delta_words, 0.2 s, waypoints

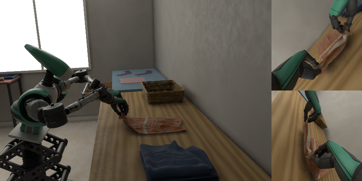R -106 511 1469, 35 94 1, 48 -19 86, 0, tips 23 46 122, 22 64 127, 4 54 124, -12 51 122, -28 54 109. L -136 516 1675, 35 94 3, -91 33 25, 0, tips 17 -38 125, 22 -50 126, 8 -49 126, -12 -47 122, -28 -49 109. Base. Camera 1393, -1 24 97, 100 4 0

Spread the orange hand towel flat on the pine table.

R left 14 down 17 near 1 tipleft 2t496525486i497476491m501494497r500500500l500500500 L left 14 down 16 cw 1 tipleft 2t503465483i497521490m497510495l500500500 B500500500
